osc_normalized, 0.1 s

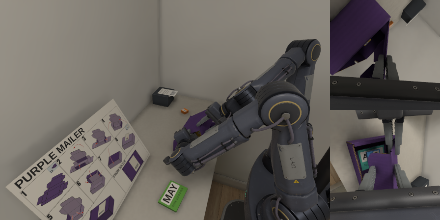R 410 22 140, 61 1 -79, 79 2 61, 39. L 460 56 115, 27 -92 -27, 65 -3 76, 5. Base. Camera 261 641 628, 40 -74 -54, -88 -48 0

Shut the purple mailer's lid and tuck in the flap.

[-0.002, -0.002, -0.003, -0.004, -0.011, 0.001, 0.32, -0.001, -0.003, -0.004, -0.002, -0.011, -0.004, 1.00, 0.000, 0.000, 0.000]
